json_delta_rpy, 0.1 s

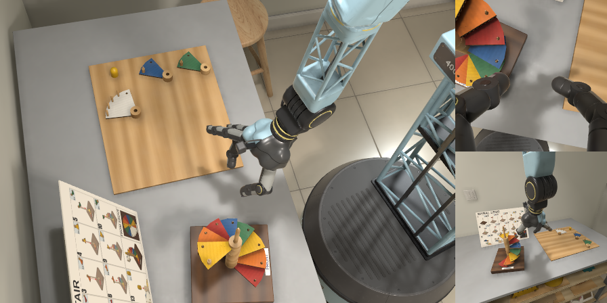R 622 -129 222, 46 -6 -89, -7 -100 3, 52, tips 0 -39 175, 30 125 157, 0 36 178, -30 124 157. Camera 988 344 1433, -27 -39 -88, -88 47 6

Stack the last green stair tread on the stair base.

{"arm": {"position": {"x": -8.3, "y": -25.0, "z": -6.6}, "rotation": {"roll": 0.2, "pitch": 0.1, "yaw": -4.5}}}
